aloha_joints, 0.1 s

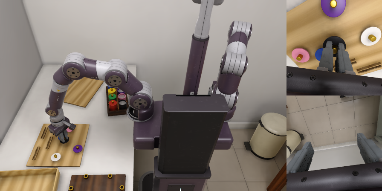R joints 19 8 43 115 0 13 -19, 308 -273 113, 0 0 -100, 0 100 0, 94. L joints 91 39 26 91 -1 24 -36, 53 593 65, -1 0 -100, -81 59 1, 12. Torso joints 721. Base. Camera -732 190 1072, 74 -1 -67, -1 -100 1
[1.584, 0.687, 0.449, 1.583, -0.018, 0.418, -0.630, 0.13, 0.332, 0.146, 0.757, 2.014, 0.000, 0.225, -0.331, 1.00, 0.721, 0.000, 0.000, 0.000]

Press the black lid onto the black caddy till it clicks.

[1.486, 0.561, 0.499, 1.727, -0.012, 0.359, -0.537, 0.00, 0.330, 0.145, 0.757, 2.015, 0.000, 0.226, -0.331, 1.00, 0.721, 0.000, 0.000, 0.000]
